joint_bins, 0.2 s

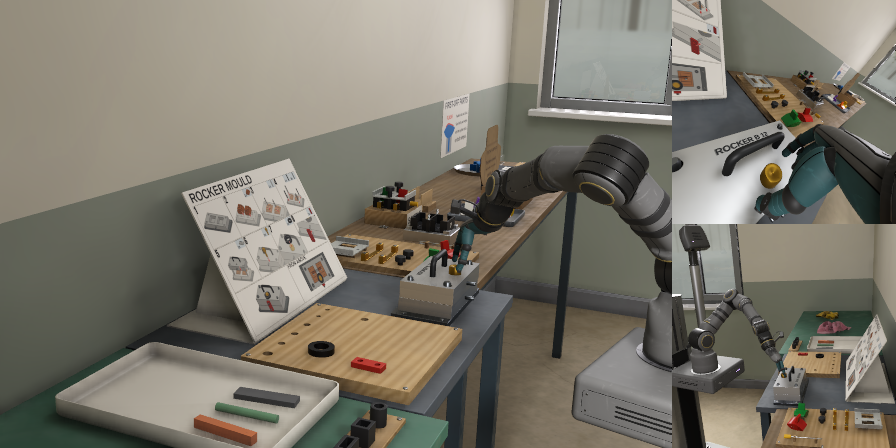R joints -71 48 -87 119 63 30 12, 521 -37 78, 23 18 -96, 61 -80 0, 38, tips 12 5 104, 13 74 106, 5 37 62. Torso joints 492. Base. Camera -260 1368 557, 60 -76 -25, -78 -62 2

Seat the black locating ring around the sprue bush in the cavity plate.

130 109 124 131 140 134 119 119 128 128 128 128 128 128 128 128 128 128 128 128 128
